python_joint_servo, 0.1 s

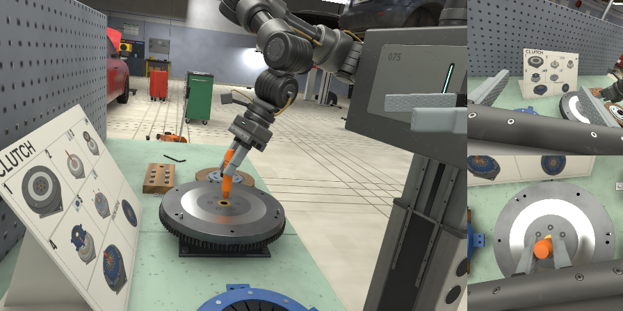R joints 109 10 -118 122 -69 -22 22, 507 -111 168, 46 -2 -89, -3 -100 0, 21. L joints 15 69 4 142 -37 -16 -84, 485 279 376, 79 -60 -15, -60 -80 2, 110. Torso joints 798. Base. Camera 789 509 406, -41 -86 -29, -91 39 12
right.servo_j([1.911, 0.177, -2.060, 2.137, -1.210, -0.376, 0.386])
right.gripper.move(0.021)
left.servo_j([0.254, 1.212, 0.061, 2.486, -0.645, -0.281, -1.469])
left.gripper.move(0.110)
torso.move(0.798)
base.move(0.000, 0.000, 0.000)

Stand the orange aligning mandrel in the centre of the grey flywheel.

right.servo_j([1.892, 0.178, -2.069, 2.131, -1.206, -0.395, 0.380])
right.gripper.move(0.000)
left.servo_j([0.257, 1.212, 0.059, 2.486, -0.646, -0.282, -1.468])
